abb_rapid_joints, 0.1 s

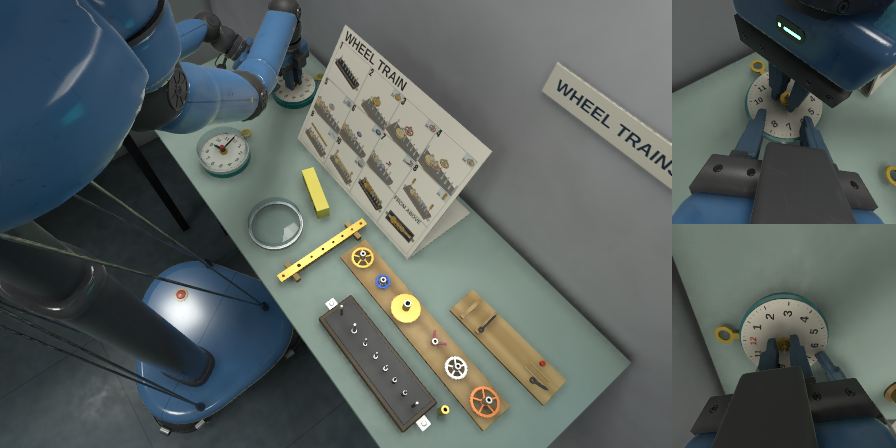R joints -10 36 53 0 -89 121, 633 -122 39, 0 0 -100, -93 36 0, 19. L joints -14 33 46 50 -65 -83, 625 -76 42, 13 -74 -66, -99 -17 0, 50. Torso joints 758. Base. Camera -204 -584 955, 44 18 -88, 36 -93 -1
T_ROB_R: MoveAbsJ [-9.6,36.5,52.8,0.0,-89.5,120.6], vmax, fine, tool0;
T_ROB_R: g_MoveTo 18.9;
T_ROB_L: MoveAbsJ [-13.8,32.8,45.9,49.6,-64.8,-83.0], vmax, fine, tool0;
T_ROB_L: g_MoveTo 49.8;
Set_torso [757.9];
Set_base [0.0,0.0,0.0];

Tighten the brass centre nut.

T_ROB_R: MoveAbsJ [-9.5,37.1,51.7,0.1,-89.0,137.2], vmax, fine, tool0;
T_ROB_R: g_MoveTo 0.0;
T_ROB_L: MoveAbsJ [-13.9,33.2,44.4,49.3,-64.2,-83.4], vmax, fine, tool0;
T_ROB_L: g_MoveTo 49.7;
Set_base [-0.1,-0.2,0.0];
